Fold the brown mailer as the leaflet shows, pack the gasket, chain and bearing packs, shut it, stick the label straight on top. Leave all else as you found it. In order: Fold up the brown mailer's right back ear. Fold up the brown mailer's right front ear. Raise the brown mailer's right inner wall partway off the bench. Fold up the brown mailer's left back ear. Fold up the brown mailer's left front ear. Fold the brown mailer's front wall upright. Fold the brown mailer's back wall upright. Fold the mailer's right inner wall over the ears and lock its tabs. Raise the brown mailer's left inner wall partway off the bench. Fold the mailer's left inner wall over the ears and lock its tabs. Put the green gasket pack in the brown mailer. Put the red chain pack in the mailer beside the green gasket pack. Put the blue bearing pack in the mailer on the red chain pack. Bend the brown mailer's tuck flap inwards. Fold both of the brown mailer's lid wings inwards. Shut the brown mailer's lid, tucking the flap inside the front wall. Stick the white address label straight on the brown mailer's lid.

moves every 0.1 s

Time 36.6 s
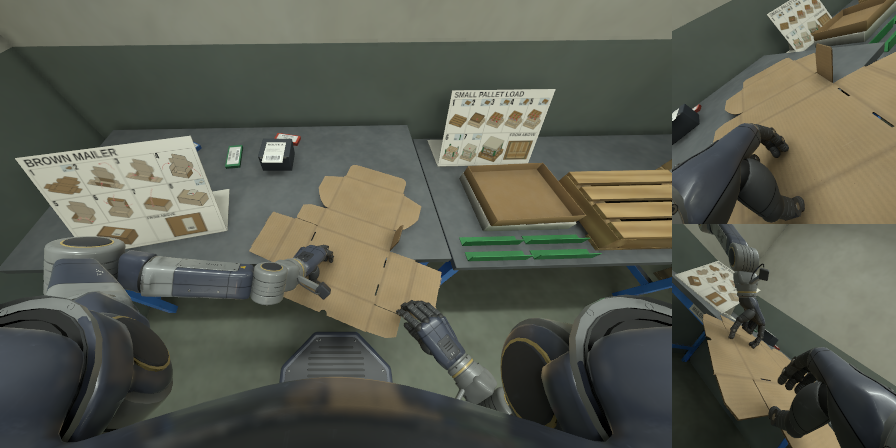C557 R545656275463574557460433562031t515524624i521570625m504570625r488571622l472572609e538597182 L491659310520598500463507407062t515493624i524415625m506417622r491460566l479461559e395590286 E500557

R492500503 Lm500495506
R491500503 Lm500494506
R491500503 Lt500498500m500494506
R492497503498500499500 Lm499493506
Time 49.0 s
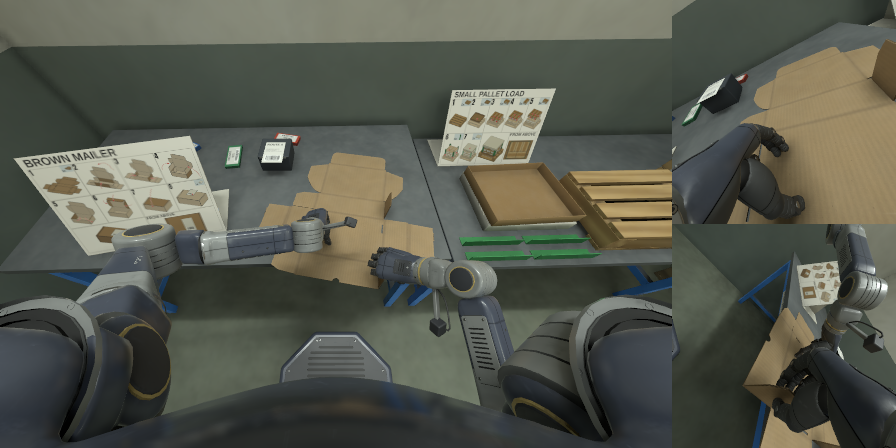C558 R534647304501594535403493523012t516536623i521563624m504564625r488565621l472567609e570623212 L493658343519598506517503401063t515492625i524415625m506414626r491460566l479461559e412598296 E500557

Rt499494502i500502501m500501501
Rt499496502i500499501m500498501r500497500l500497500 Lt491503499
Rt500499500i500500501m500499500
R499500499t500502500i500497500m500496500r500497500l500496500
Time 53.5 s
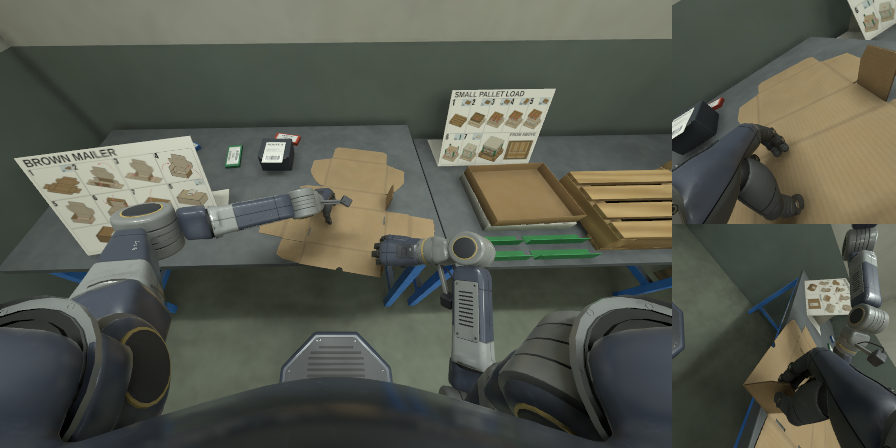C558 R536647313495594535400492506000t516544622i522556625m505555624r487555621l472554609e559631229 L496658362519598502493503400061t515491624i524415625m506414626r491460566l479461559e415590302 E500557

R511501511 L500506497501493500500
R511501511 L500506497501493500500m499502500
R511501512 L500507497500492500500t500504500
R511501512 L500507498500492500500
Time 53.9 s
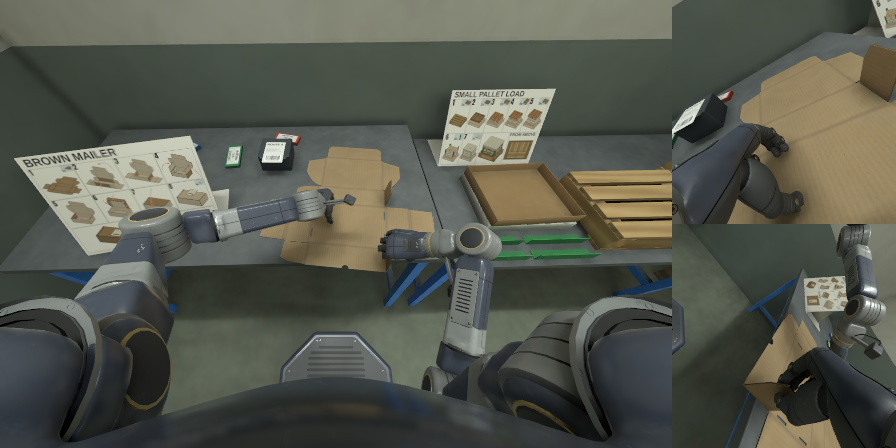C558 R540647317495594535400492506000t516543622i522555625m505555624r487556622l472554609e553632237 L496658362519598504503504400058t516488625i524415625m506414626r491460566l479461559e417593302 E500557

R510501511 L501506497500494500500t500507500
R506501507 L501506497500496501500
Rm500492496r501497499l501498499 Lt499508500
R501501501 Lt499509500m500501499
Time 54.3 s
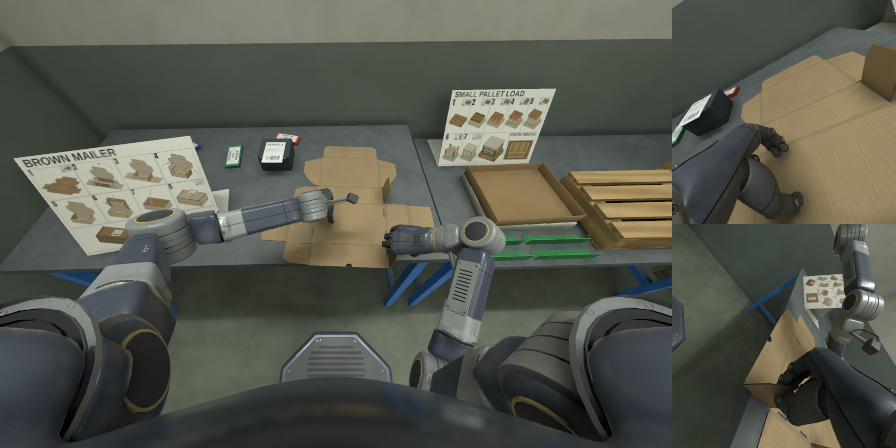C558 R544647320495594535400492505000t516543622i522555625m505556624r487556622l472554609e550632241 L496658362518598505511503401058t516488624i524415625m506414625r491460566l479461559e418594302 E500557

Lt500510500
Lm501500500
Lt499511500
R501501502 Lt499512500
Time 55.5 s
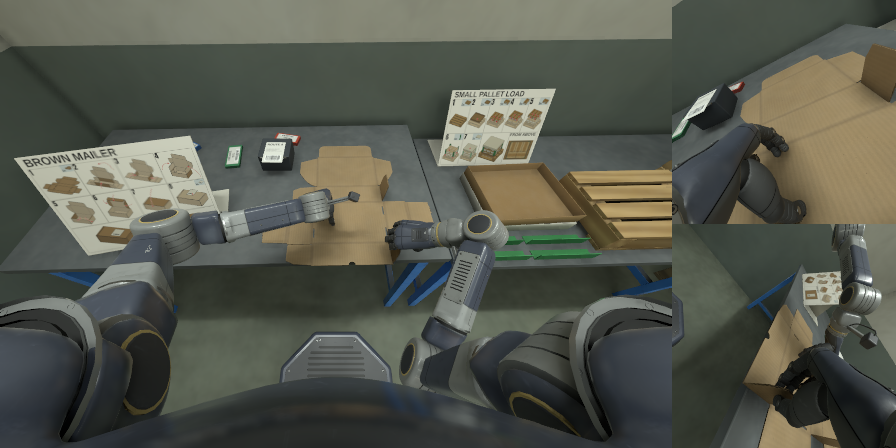C558 R546647324495594535400493506003t516539623i522557624m504558624r488558622l473555609e546632248 L496658363519598506517503402068t515498624i524415625m507415625r491460566l479461559e419595302 E500557

R500499500t500500499i500501500m500501500r500502500l500502500 L501516496t499499501
R500499500t500497500i500504500m500503500r500504500l500504500 L501517496t499498501
Lt499497500
Rt500496500r500504500l500505500 Lt499496500
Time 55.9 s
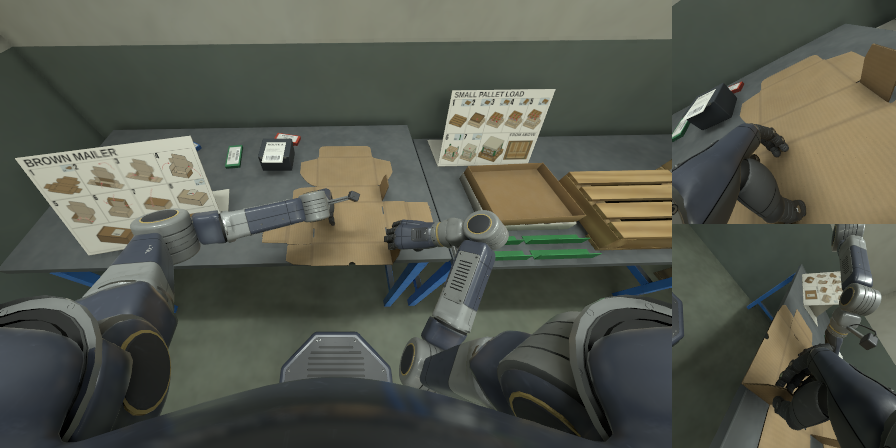C557 R546647324495594535400493506008t516537623i522560624m504560624r488562622l473559609e546632248 L496658363519598506517503401068t515497624i524415625m506415624r491460566l479461559e420595303 E500557

Rt500496501m500502501r500502500l500506500 Lt499495501
Rt499496501i499501501l500505500 L500517496t499494501m500499502
R500500501t499496502i499502501 Lt499493501
Rt499497501m500501500l500502500 Lt499492501
R501500502 Lt499491501
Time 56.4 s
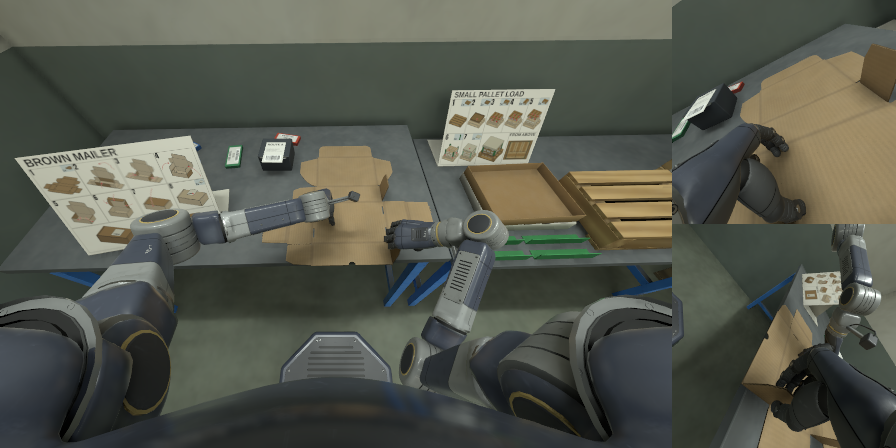C557 R546646324495594535400493506015t515532625i521562625m504562625r488563622l473565609e546632248 L496658363519598506517503401067t515496624i524415625m506414625r491460566l479461559e420595303 E500557

hold
Lt499490500
Lm500501502
Lt499489500
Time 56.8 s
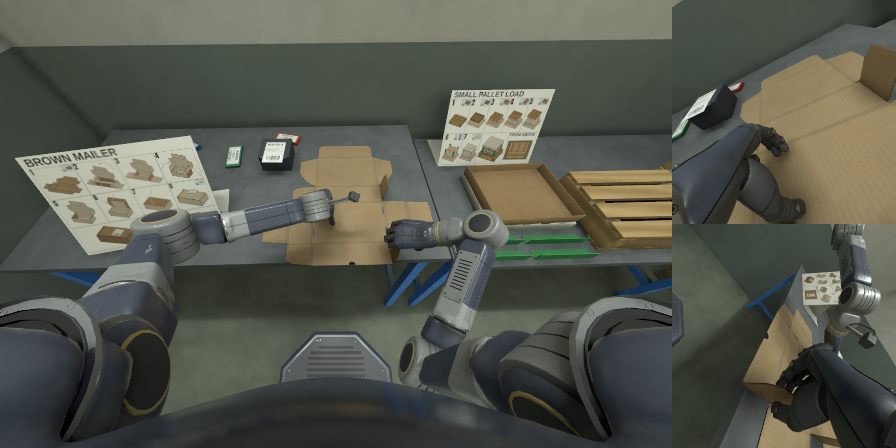C557 R547646324495594535400493506016t515531625i521563625m504563625r488563622l473565609e546632249 L496658363519598506517503401067t515496624i524415625m506413625r491460566l479461559e420595303 E500557

Rt500498500i500502500m500502500r500502500l500502500 Lt499488500
R500498502t500497500i500503500m500503500
R500495502t500498500i500502500m500502500 Lt499487500
R500494502t500496500i500504500m500504500r500504500l500504500 Lm500502501
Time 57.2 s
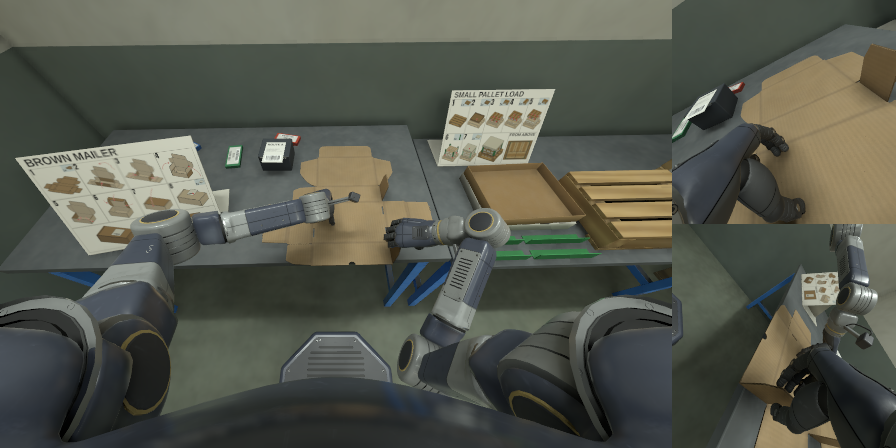C557 R547645325495594535400493506022t515529625i521565625m504565625r488565622l472567609e545632250 L496658363519598507517503402066t515495624i524415625m506413625r491460566l479461559e420595303 E500557

R500494502499501501500t500498500i500502500m500502500r500502500l500502500 Lt499486500m500503501
R501492504496504505500t500497500i500503500m500503500r500503500l500503500
R501492506493507510500e489496520 Lt500485499
R502493508492509512500 Lm500504501
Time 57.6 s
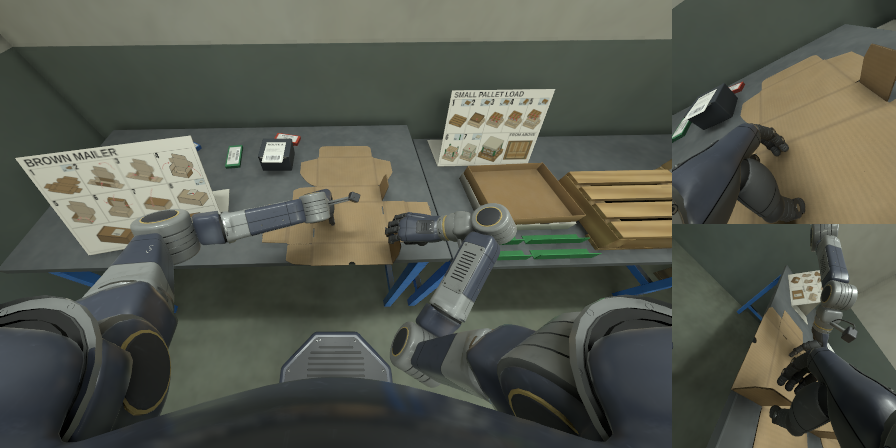C557 R547642326490595530402485512028t514526625i521568625m504568625r488569622l472571609e542631256 L496658363519598506517503402066t515495624i524415625m506413625r491460566l479461559e420595303 E500557

R502493508492509513500t501499500i500501500m500501500r500501500l500501500 Lt500484499
R503494508491510513500e501498513 Lt500483500m500505501
R503495508491510512500t500499500i500501500m500501500r500501500l500501500e506499508
R505496508492509512500t500499500e506499507 Lt499482500
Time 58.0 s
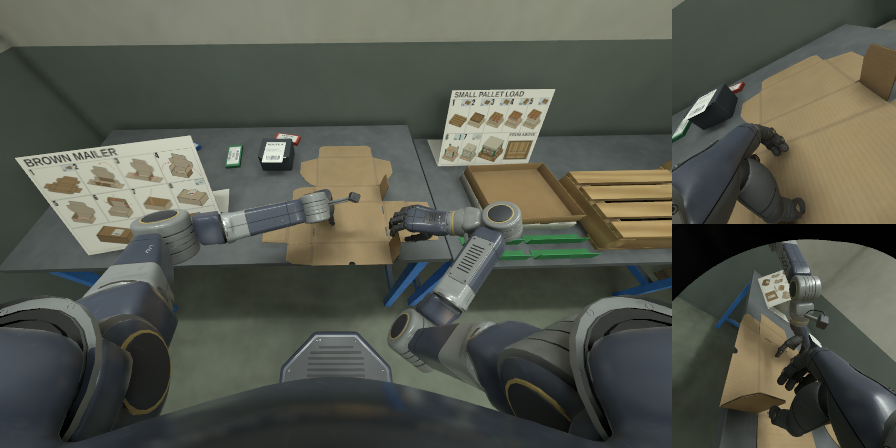C557 R547638328473594520411468531030t515525625i521570625m504570625r488570622l472572609e542630262 L496658362519598507517503402066t515495624i524415625m506412625r491460566l479461559e420595303 E500557

R507497509493509512500t500499500e506499507 Lm500506501
R518500517497509511500e510498511 Lt500481500
R532503526503510509500e514496518 Lt500480500m500507501
R540506531506510508500e517495521
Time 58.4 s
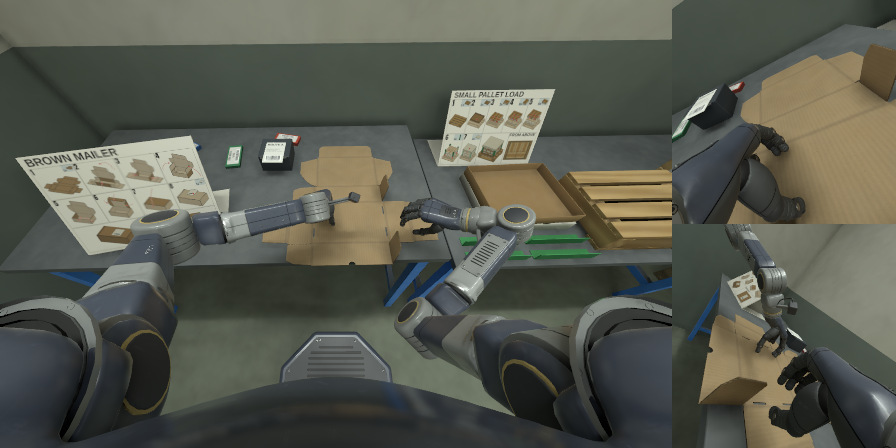C557 R557638337461589524422455544031t515524624i521570625m504570625r488570622l472572609e546628267 L496658362519598506517503402066t515494624i524415625m507412625r491460566l479461559e420595303 E500557

R541508531506510508500
R541509530505510508500 Lt499479499m499508501
R540509530505509508500
R540509530506509508500 Lm500509501
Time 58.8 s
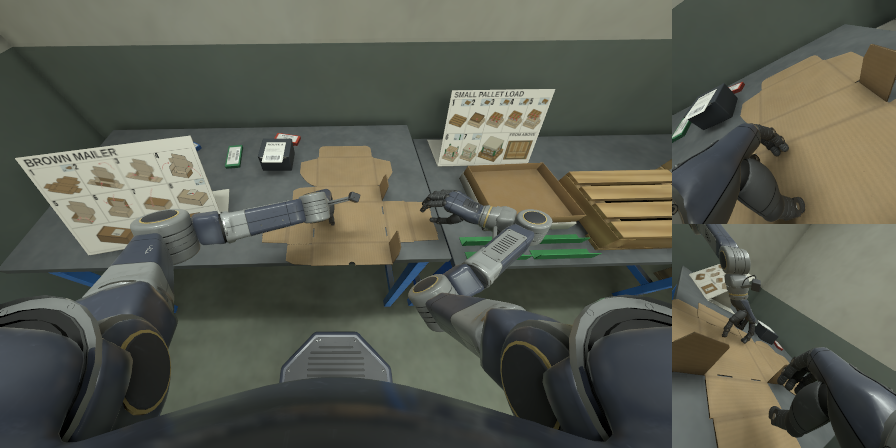C557 R575641350454581537436441549031t515524624i521570625m504570625r488570622l472572609e555624279 L496658362519598506517503401065t515494625i524415625m506412626r491460566l479461559e419595303 E500557

R540510529506510507500 Lt500478499
R530521523505508506500 Lm500509500
R517533516503506504500 Lm500510500
R507532509 Lt500478498
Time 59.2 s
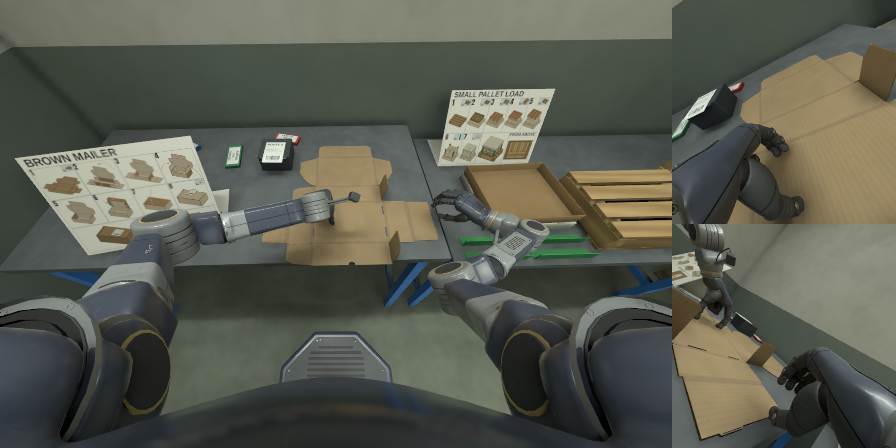C557 R586651359451574546447433551031t515524624i521570625m504570625r488570622l472572609e564619285 L496658362519598506517503401063t514493625i524415625m506414625r491460566l479461559e419595303 E500557

R503523504
R499513501
R496505500 Lt501479498
R492501500
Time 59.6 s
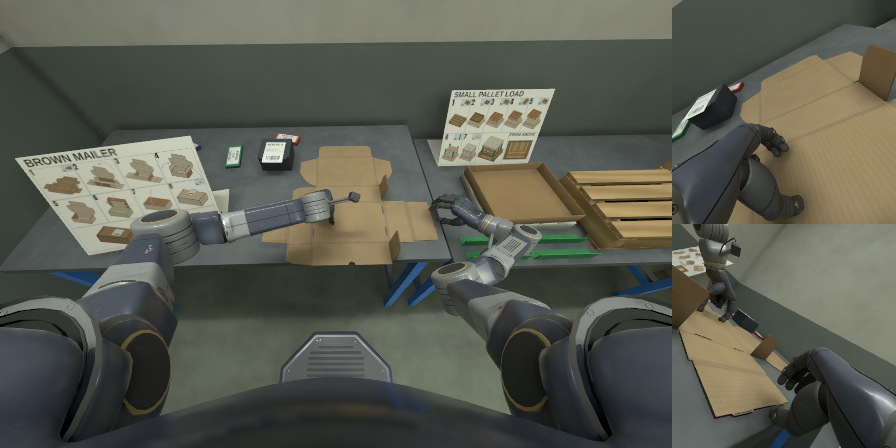C557 R586655359452574547446433551030t515525624i521570625m504570625r488570622l472572609e566619285 L496658362519598506517503401062t514491624i524415625m506414625r491460566l479461559e419595303 E500557

R490501499t500499500 Lt501480498
R490501498
R490501498
R491496499498500498500 Lt501481498
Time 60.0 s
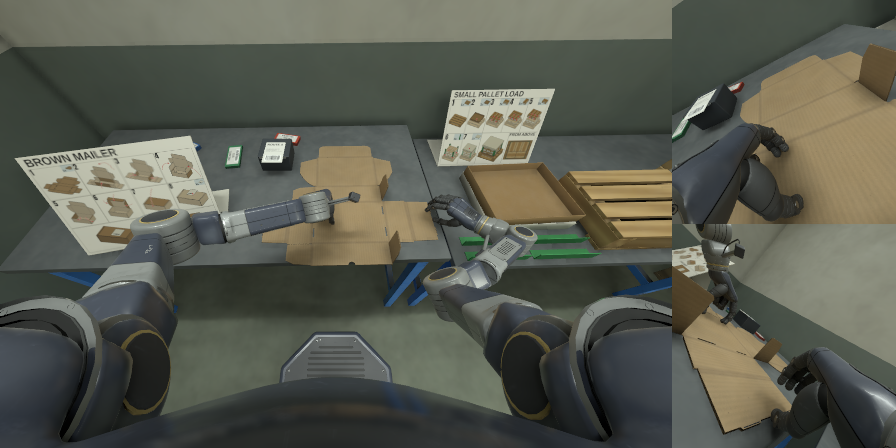C557 R582655358453575547446434552033t510522624i521570625m504570625r488570622l472572609e562621283 L496658362519598506517503401061t514491624i524415625m506415625r491460566l479461559e419595303 E500557

R491490499494500495500t504501500
R489485501491499492500t506502500
R486483502490499491500t508504500 Lt502482499
R483482504489500490500t510506500 Lt502483499
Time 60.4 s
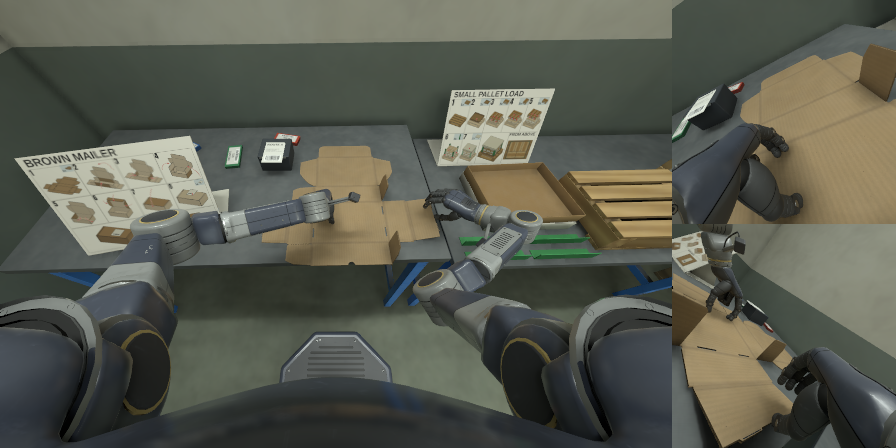C557 R579648358464586537438448559036t508518624i521570625m504570625r488570622l472572609e557622281 L496658362518598506517503401059t515489624i524415625m506415625r491460566l479461559e419595303 E500557

R480482505488500490500t512508500 Lt502484499m500507500
R477484507488499489500t514509500e487498504 Lt502485499
R476486507488499490500t515510499 Lm499506500
R493492505495500497500t515512499
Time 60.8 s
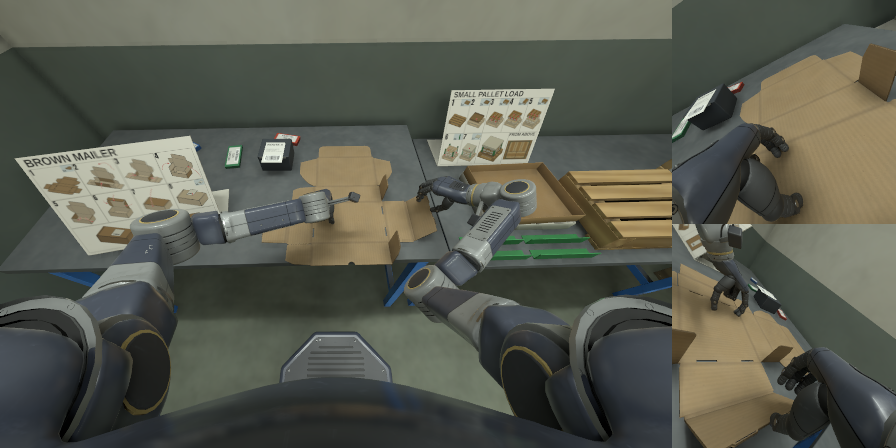C557 R572641360478595523431469565035t513519625i521570625m504570625r488570622l472572609e552622283 L496658362519598506517503401059t515489624i524415625m506415625r491460566l479461559e419595303 E500557

R516499503504500506500t515513498 Lt502486500
R528512502509500512500 Lt502487500
R530523501511501512500t498500500
R522531499510501511500t492495501 Lt502488500m499505500
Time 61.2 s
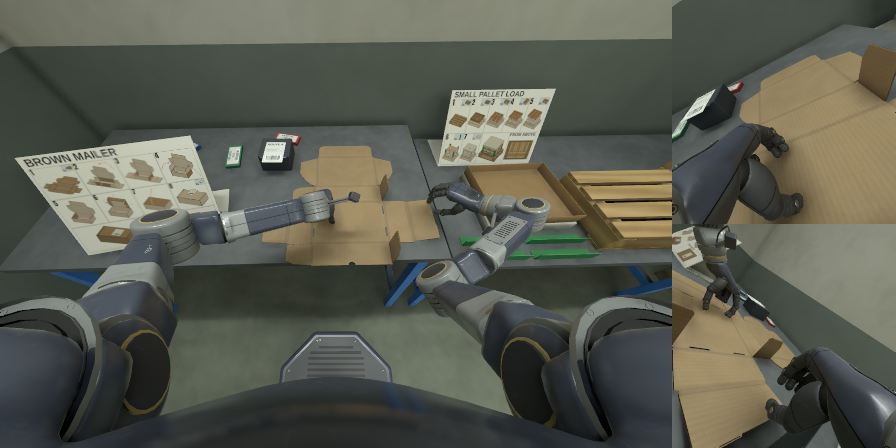C557 R583647360464587535438450560026t522529623i521570625m504570625r488570622l472572609e559620285 L496658362519598506516503401059t515489624i524415625m506416625r491460566l479461559e419595303 E500557

R513534499508500509500t492494501
R505524499505500505500t495496501 Lt502489500m499504501
R501510500
R500502501 Lt502490500m499503501
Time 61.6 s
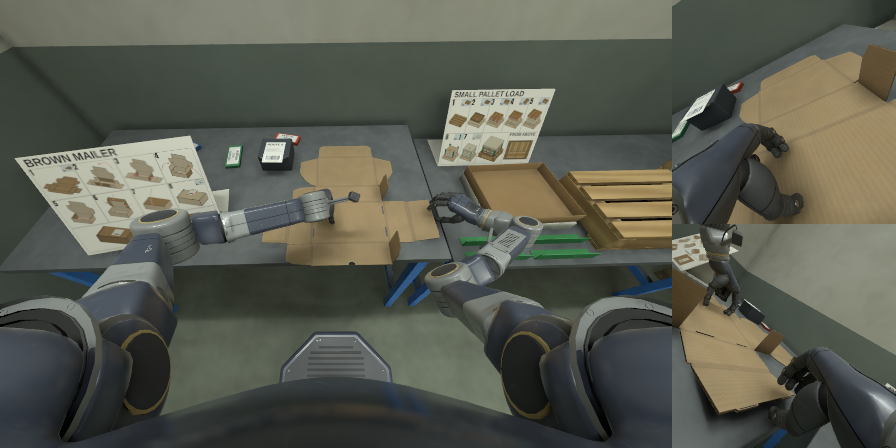C557 R585655359459582540442442557031t515524625i521570625m504570625r488570622l472572609e563620284 L496658362519598506516503401059t515490624i524415625m506416625r491460566l479461559e419595303 E500557

hold
R499501501500500500500 Lt502491500
R492502500501500501500 Lm499502501
R483502499503500503500t500499500i500501500m500501500r500501500l500502500
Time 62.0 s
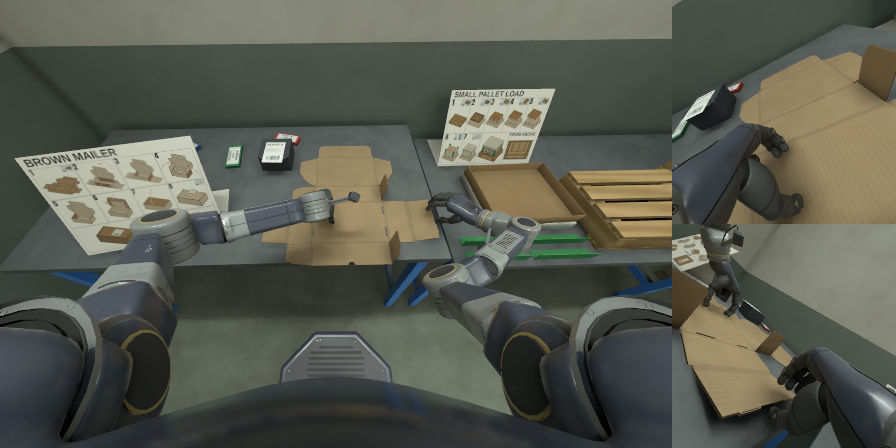C557 R583655359458581541442441556031t515524625i521570625m504570625r488570622l472572609e562620284 L496658362519598506516503401059t515490624i524415625m506416625r491460566l479461559e419595303 E500557

R481493499504500504500 Lt502492501m499501501
R483483500505500505500t500498500i500502500m500502500r500502500l500502500
R481474501t500497500i500503500m500503500r500503500l500502500 Lt502493501
R475467502499499500500i500502500m500502500e479503495 Lm499500501
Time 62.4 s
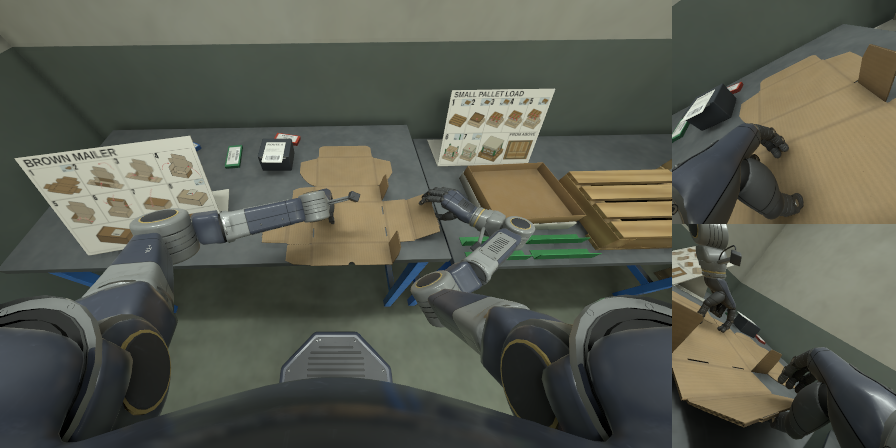C557 R574646359454576545445435553038t514520625i521573626m504573625r488573622l472575609e556623281 L496658362519598506516502401059t515490625i524415625m506416625r491460566l479461559e419595303 E500557

R468465503495500496500t501496500i500503500m500504500r500504500l500504500e477503494 Lt502494500
R461467504493500493500m500502500r500502500l500503500
R456473504492500492500t502496499i500504500m500504500r500504500l500504500 Lt503495500m500499501
R453478504492500492500t502499499
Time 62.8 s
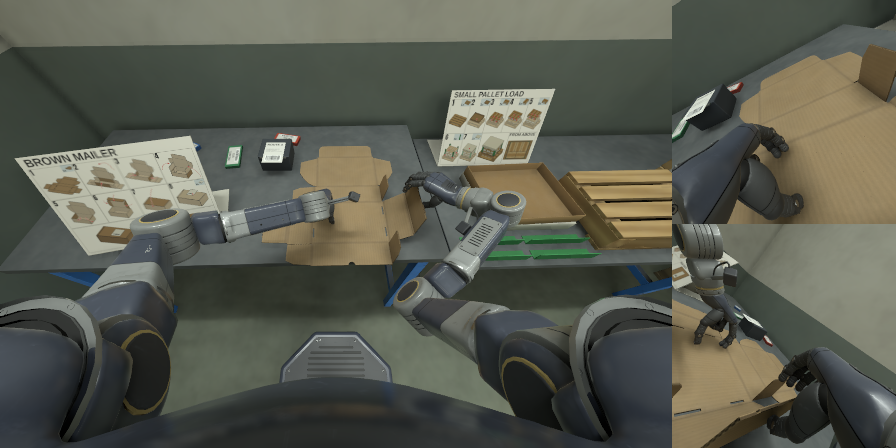C557 R557633360463585537439448559048t513514624i521576626m504576625r487577622l472579609e546624277 L496658363519598506516503401059t515490625i524415625m506416625r491460566l479461559e419595303 E500557

R454486504492500492500t503498500i500504500m500504500r500504500l500504500 Lm500498501
R456492504492500492500t503498500i500503500m500503500 Lt502496500
R461498504493500493500t504498500r500502499 Lm499497501
R467503504493500494500l500501500
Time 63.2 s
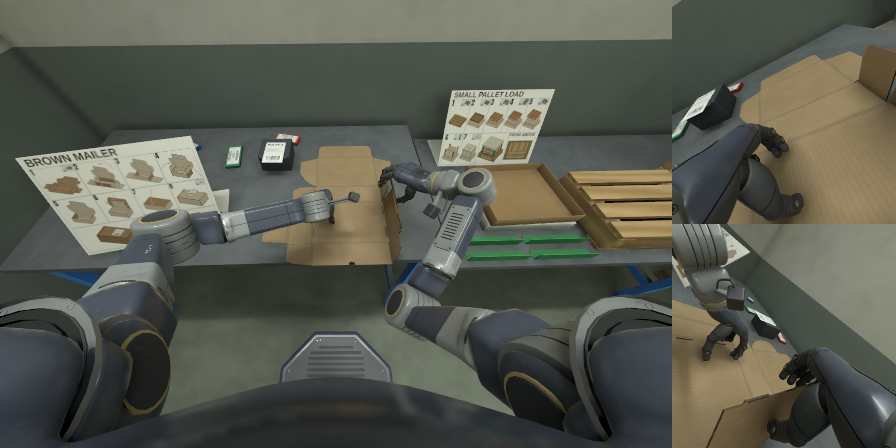C557 R540629361474593527433463564054t512511623i521580626m504580625r488582622l472582609e541625274 L496658363519598506516503401059t515490624i524415625m507416625r491460566l479461559e419595303 E500557

R492504503496500498500t507501501i500501500 Lt502497501
R522503502500500502500t506503501i500499500m500499500r499500500e503497509 Lt502498501m499497502
R539504502503501504500t503505501i500498500l500499500e507496511
R543505501503501504500t500509500i500495500m500498500l501494500 Lt502499501m499496502
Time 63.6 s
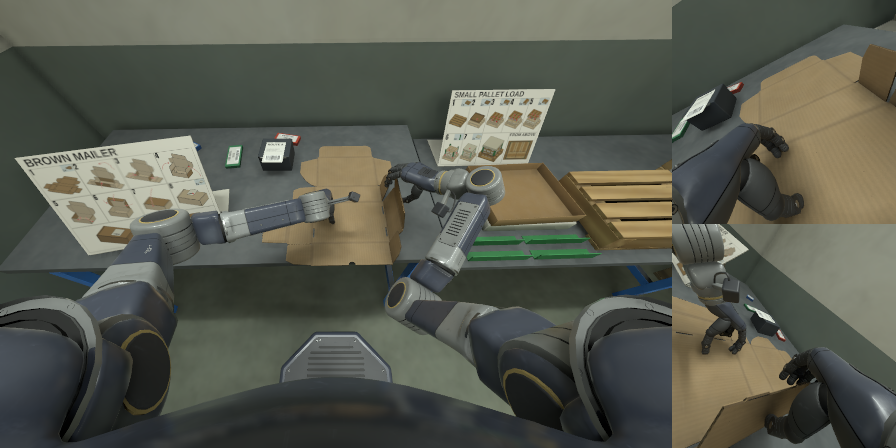C557 R549629361472592528434461564049t516515624i521578626m504579625r487583621l471582609e541624277 L496658362519598506516503401059t515490624i524415625m507417625r491460566l479461559e419595303 E500557

R544506500503500504500t500516498i500491499m500495499r500498500l501498500
R544505500504500505500t500517497i500490498m500494499l501497500 Lt502499501m499495502
R543500500504500504500t499497501i500501500m500498500r500493500 Lm498494501
R539494499502500502500l500499500 Lt502500500
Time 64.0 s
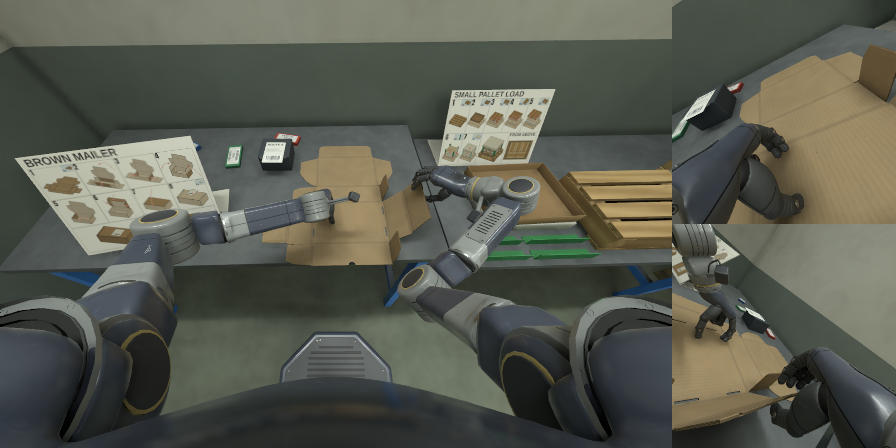C557 R567629360467589532436453561034t515525624i521572625m504574625r487578621l472578609e549621283 L496658362519598506516503401059t515490625i524415625m506416625r491460566l479461559e419595303 E500557

R524494500501500501500r500496500 Lm498493501
R508498501
Lt502501501m499493502
Lt503501501m499492502
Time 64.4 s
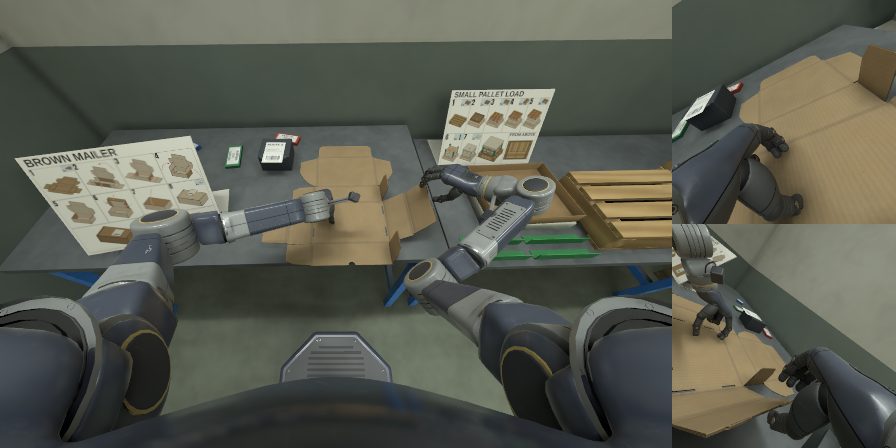C557 R571628360466588533437453561041t515519625i521575625m504575625r487576621l472577609e552620286 L496658362519598506516503401060t515490624i524415625m506416625r491460566l479461559e419595303 E500557

R500501501
Lt503502501
R497497502498500498500 L500512498501500501500t503501501i500501500m499493502
R489487504493500493500 L504498499501504500500
R484481505489503491500t500498500i500501500m500501500r500501500l500502500 L506483501501508499500t501499500i500502500m500499500e495489504
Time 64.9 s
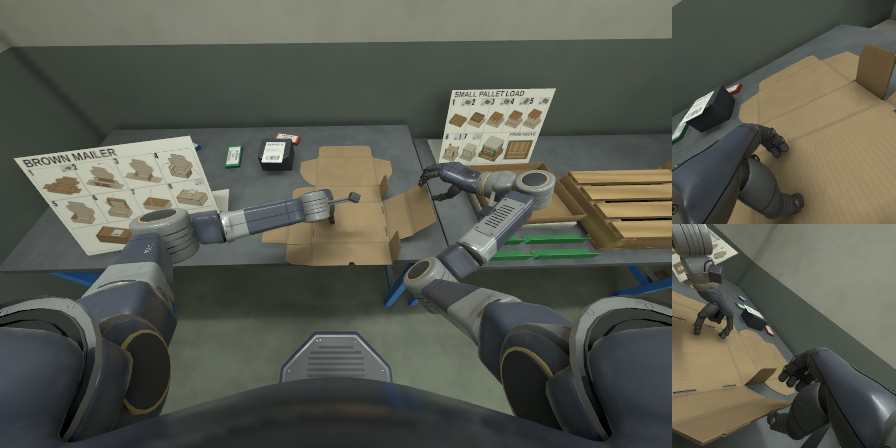C558 R569626360470591528434459563041t515519625i521575625m504575625r487576621l472577609e552619286 L497657361518598505513503401061t516490625i524415625m505413626r491460566l479461559e419594302 E500557

R483484504490509495500 L504472503502510498500t499491499i500505500m501507498r500499499l500499499e490482505
R484490502492514499500t500497500i500502500m500503500r500503500l500502500 L499471502504511499500t499483498i499508500m501513498r500500497l500500497e485483501
R484495502492516501500i500502500m500502500r500502500 L494480501507510499500t499500500i500502500m501503500r500500501l500500501e484491496
R483498504492516501500t500498500i500503500m500503500r500503500l500502500 L490489503509509499500t499505500i500500501m500501500
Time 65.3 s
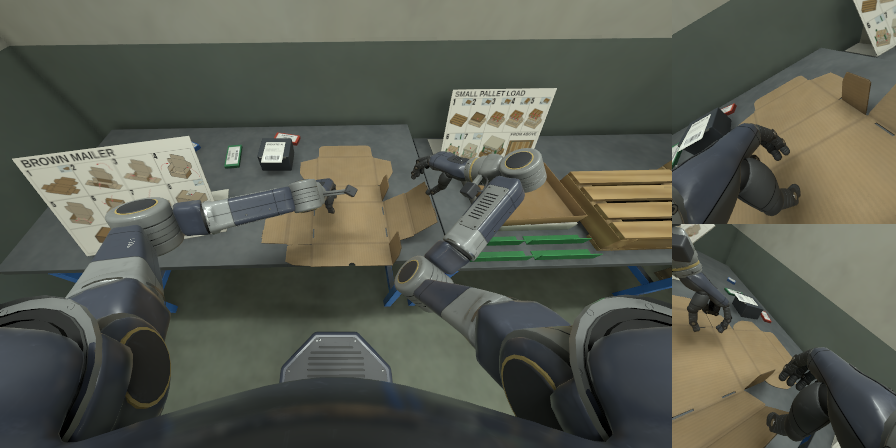C558 R563621362478596519447472580046t515516625i521577625m504578625r487578621l472580609e546619285 L497647363521597508498508400043t516479624i523421625m506421625r491460564l479461558e413588302 E500557

R482500506492516501500 L487494505509509499500i500499500l500500502
R482500506492516501500t500498500i500503500m500502500r500502500l500503500e483500495 L486496505509509500500t500501500i500502500m500502500
R482500505492517501500 L485497505510509500500
R482500505492517501500t501497500i500502500m500502500r500502500l500503500 L484497504510509499500t500498500i500501500m500500501
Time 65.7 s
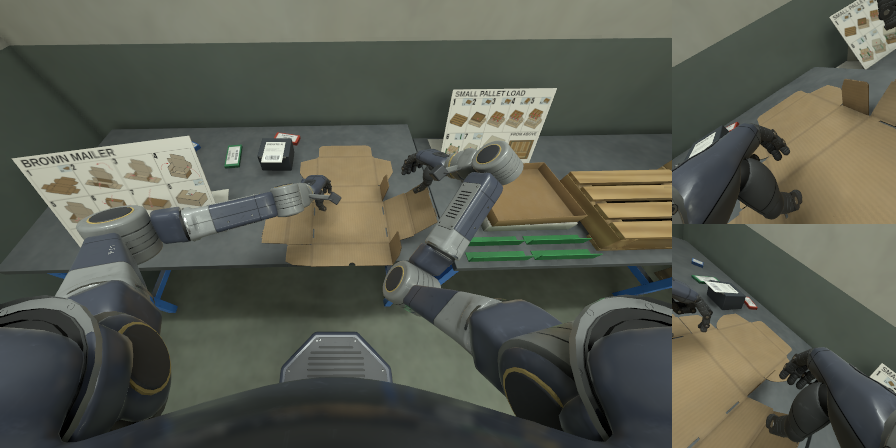C558 R555621364480597512469482593051t514514625i521580625m504580625r487580621l472583609e540619283 L491645366523596518484522404049t515485624i523422625m506422625r491460566l479461560e405587296 E500557

R483502506493516501500r500502500 L484497504509509499500t500492500i500503500m500502500r500500499l500500499
R484503507493516501500t500497500i500502500m500503500r500503500l501502500 L484497504509508499500t500498500i500501500m500501500r499500500
R484504508492515501500 L484497505510508500500t501491499i500505500m500506499r500500499
R481507512494513501500t500498500i500502500m500502500r500502500l500501500 L484498504510509500500t500501500i501500500m500501500r500500501
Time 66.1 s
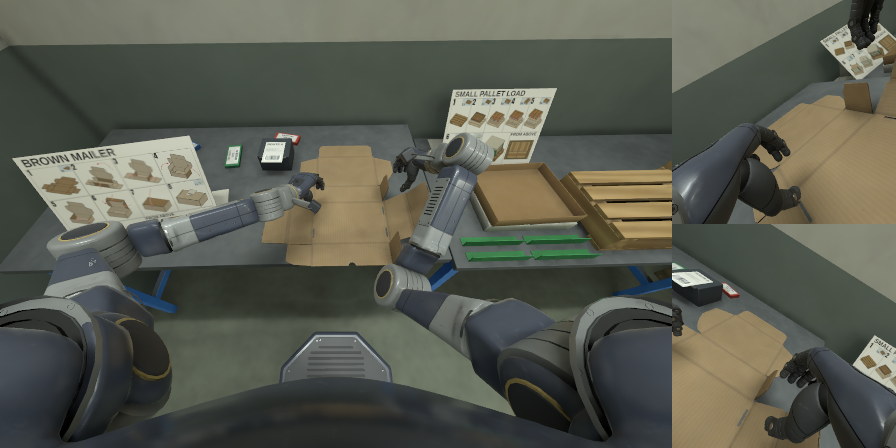C558 R548623367481598505493494600056t515511625i521582625m504583625r487583621l473585609e535618282 L484643368527592529472536411041t515480624i523424625m506424625r490460566l478461559e398589289 E500557

R473515519497507500500l500501500 L484498504509509500500t500495500i500503500m500502500r500500499
R467523525t500498499i500502500m500502500r500502500l500502500 L484497504509509499500t499501500r500500501l501500501
R467527528 L484497504509509499500t500497500m500502500r500499500l501500500
R469529529t500498500i500502500r500502500l500501500 L484498504509509500500t500501500i500502500r500500501
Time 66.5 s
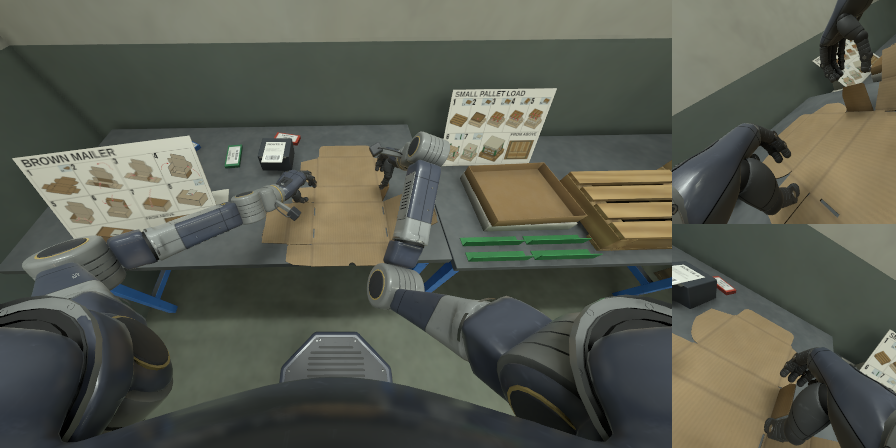C558 R535632378481598503499497600060t515509624i521584625m504585625r487585621l472587609e531616283 L477642371532587537460548422036t515478624i524427625m506426625r490460566l479461559e393590282 E500557

R470531528m500501500 L485499504510509500500t500498500
R476536523 L486501504510509499500t500491498i500505499m500504499r500500498l500499499
R487543513 L486502505509509499500t500501500i500501500m500501500r499500500l500500501
R496545504e502504496 L485505507508507499500t500494499i500504499m500504499r500500499l500500499
